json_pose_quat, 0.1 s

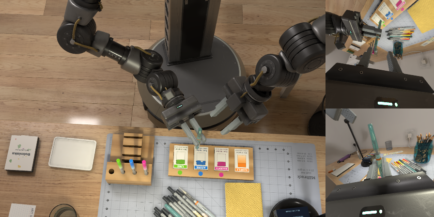R 558 -156 163, 95 32 1, 32 -95 0, 13. L 558 -108 279, 15 -55 -82, 97 26 0, 44. Camera 887 -320 1221, -39 7 -92, 20 98 -1
{"right": {"position": [0.558, -0.156, 0.163], "rotation": [0.115, -0.695, -0.112, -0.701], "gripper": 0.013}, "left": {"position": [0.558, -0.108, 0.279], "rotation": [0.238, 0.580, 0.758, -0.183], "gripper": 0.044}}

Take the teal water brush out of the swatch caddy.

{"right": {"position": [0.562, -0.116, 0.172], "rotation": [0.149, -0.690, -0.151, -0.692], "gripper": 0.000}}
